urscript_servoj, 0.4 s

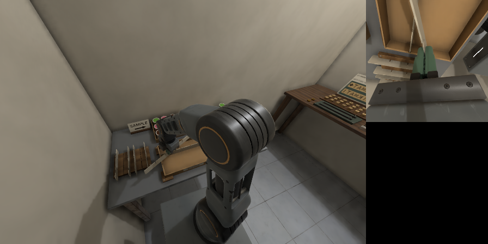R joints -16 5 128 0 46 78, 381 95 107, 1 1 -100, -89 -46 -1, 1. Torso joints 430. Camera 18 141 662, 68 -22 -70, -31 -95 0
servoj([-0.2860, 0.0949, 2.2416, 0.0075, 0.7980, 1.3697])
rq_move(252)
set_torso([0.430])

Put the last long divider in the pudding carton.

servoj([-0.0866, 0.0196, 2.3351, 0.0008, 0.7829, 1.4715])
rq_move(255)
